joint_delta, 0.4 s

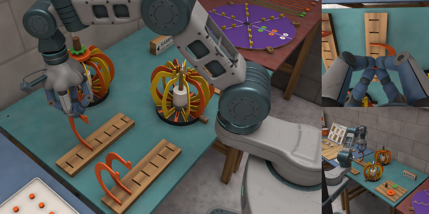R joints 9 -13 36 73 -16 78 85, 652 36 165, -13 5 -99, 40 -91 -10, 4, tips 0 -12 156, 13 0 156, 0 11 156, -11 0 157. Torso joints 579. Base. Camera 249 542 748, 22 -70 -69, -95 -30 1

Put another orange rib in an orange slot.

R537452449496510538478496t500510495i485500491m500484491r517500490 B500500500
